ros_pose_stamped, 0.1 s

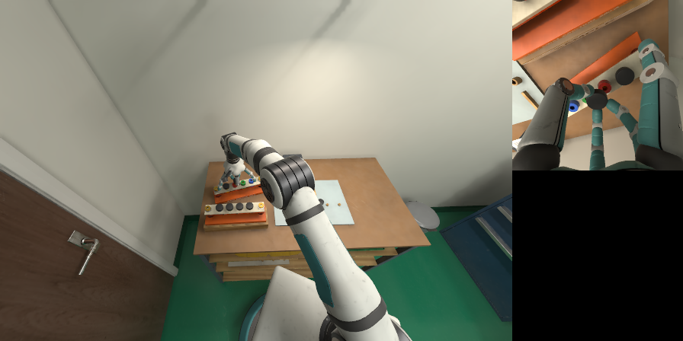R 505 536 989, 0 -1 -100, 77 63 -1, 30, tips 0 -22 145, 91 -29 144, 13 19 146, -14 19 145, -89 -29 145. Base. Camera 14 221 1738, 60 25 -76, 39 -92 0
pose: {position: {x: 0.5051, y: 0.5356, z: 0.9886}, orientation: {x: 0.427, y: 0.904, z: -0.004, w: 0.001}}
gripper: {position: 0.0298}
thumb: {thumb_x: 0.0000, thumb_y: -0.0222, thumb_z: 0.1449}
index: {index_x: 0.0915, index_y: -0.0294, index_z: 0.1444}
middle: {middle_x: 0.0127, middle_y: 0.0186, middle_z: 0.1456}
ring: {ring_x: -0.0144, ring_y: 0.0191, ring_z: 0.1453}
little: {little_x: -0.0888, little_y: -0.0290, little_z: 0.1450}
base: {forward: 0.0000, left: 0.0000, turn_left: 0.000}

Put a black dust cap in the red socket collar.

pose: {position: {x: 0.5073, y: 0.5486, z: 0.9688}, orientation: {x: 0.427, y: 0.904, z: 0.000, w: 0.001}}
gripper: {position: 0.0148}
thumb: {thumb_x: 0.0000, thumb_y: -0.0101, thumb_z: 0.1386}
index: {index_x: 0.0910, index_y: -0.0291, index_z: 0.1447}
middle: {middle_x: 0.0058, middle_y: 0.0092, middle_z: 0.1402}
ring: {ring_x: -0.0072, ring_y: 0.0097, ring_z: 0.1398}
little: {little_x: -0.0892, little_y: -0.0291, little_z: 0.1449}
